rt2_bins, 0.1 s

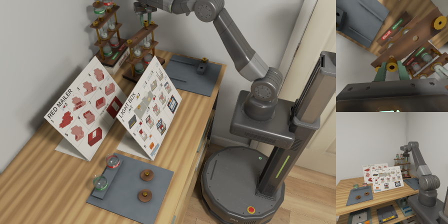R 742 -210 306, 9 -11 -99, 76 65 0, 29. Base. Camera 162 1042 1165, 22 -61 -76, -94 -34 0

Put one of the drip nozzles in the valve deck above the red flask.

0 128 128 126 128 128 128 255 128 128 128
